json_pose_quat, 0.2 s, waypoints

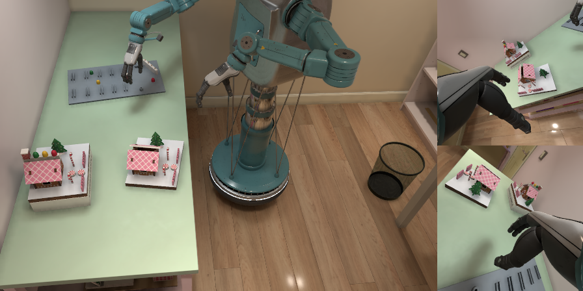R 577 -123 159, 0 0 -100, 77 64 0, 66, tips 15 7 124, 21 87 125, 4 87 125. L 412 293 313, 0 0 -100, -100 0 0, 96, tips 15 12 123, 21 -106 124, 4 -106 125. Base. Camera 880 1188 1162, -33 -60 -73, -90 43 6
{"right": {"position": [0.577, -0.123, 0.159], "rotation": [0.000, 0.422, 0.906, 0.001], "gripper": 0.066, "thumb": [0.015, 0.007, 0.124], "index": [0.021, 0.087, 0.125], "middle": [0.004, 0.087, 0.125]}, "left": {"position": [0.412, 0.293, 0.313], "rotation": [0.000, -0.707, 0.707, -0.001], "gripper": 0.096, "thumb": [0.015, 0.012, 0.123], "index": [0.021, -0.106, 0.124], "middle": [0.004, -0.106, 0.125]}, "base": [0.000, 0.000, 0.000]}

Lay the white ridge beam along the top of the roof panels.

{"right": {"thumb": [0.016, 0.006, 0.124]}, "left": {"position": [0.412, 0.294, 0.313]}}
